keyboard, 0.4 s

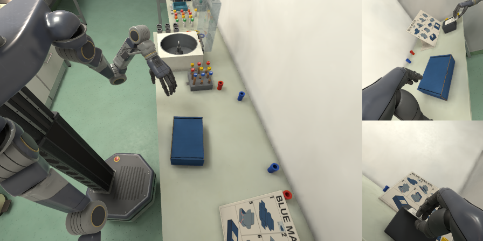R -35 756 -111, 75 57 33, 53 -82 22, 4, tips 15 35 125, 22 53 125, 4 54 125, -13 51 122, -28 56 109. L -97 585 594, 6 100 -7, -67 9 74, 96, tips 15 12 123, 21 -105 125, 4 -106 125, -13 -107 122, -28 -105 102. Base. Camera 838, 0 82 57, 100 0 0

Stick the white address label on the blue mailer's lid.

R> x4 thumb 3 31 -13 index -1 -14 -6 middle 0 -5 -4 ring 0 -3 0 little 0 -3 0
